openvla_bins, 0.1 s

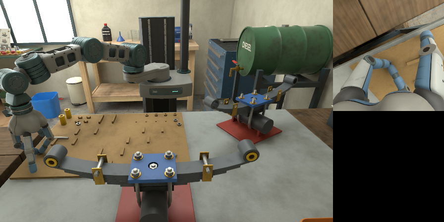R -461 141 738, 2 88 47, 93 -19 31, 0, tips 0 -9 153, 107 0 151, 0 9 154, -107 0 151. Base. Camera 487, -2 -89 -46

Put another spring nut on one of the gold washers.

128 125 126 128 128 128 0 128 129 127 126 128 129 128 127 127 130 128 129 128 128 128
